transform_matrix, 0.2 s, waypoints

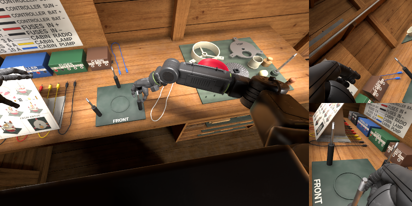R 448 14 932, -30 28 -91, 67 74 1, 21, tips 13 16 104, 13 63 105, 5 37 62, -8 34 55, -18 33 50. L 418 362 1101, 37 -21 -91, -79 45 -42, 81, tips 13 10 103, 18 -89 104, 3 -90 105, -11 -90 102, -24 -88 86. Base. Camera 119 -9 1443, 49 -8 -87, -15 -99 0
right matrix: -0.677 0.673 -0.299 0.448 0.611 0.740 0.281 0.014 0.410 0.007 -0.912 0.932; gripper: 0.021; thumb: 0.013 0.016 0.104; index: 0.013 0.063 0.105; middle: 0.005 0.037 0.062; ring: -0.008 0.034 0.055; little: -0.018 0.033 0.050
left matrix: -0.498 -0.786 0.365 0.418 -0.867 0.450 -0.213 0.362 0.003 -0.423 -0.906 1.101; gripper: 0.081; thumb: 0.013 0.010 0.103; index: 0.018 -0.089 0.104; middle: 0.003 -0.090 0.105; ring: -0.011 -0.090 0.102; little: -0.024 -0.088 0.086
base: 0.000 0.000 0.000

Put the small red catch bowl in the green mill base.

right matrix: -0.677 0.671 -0.301 0.447 0.610 0.741 0.281 0.014 0.411 0.006 -0.911 0.958; index: 0.013 0.062 0.105; middle: 0.005 0.036 0.062
left matrix: -0.498 -0.786 0.366 0.419 -0.867 0.451 -0.212 0.362 0.002 -0.422 -0.906 1.101
